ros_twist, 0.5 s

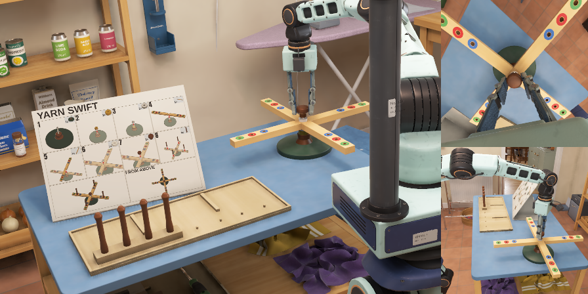R 698 1 956, 1 -1 -100, -43 -90 0, 36. Camera -1073 648 1677, 89 -19 -40, -25 -96 -9

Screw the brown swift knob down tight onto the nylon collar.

twist: {linear: {x: 0.000, y: 0.000, z: 0.000}, angular: {x: 0.00, y: 0.00, z: -0.40}}
gripper: {position: 0.000}
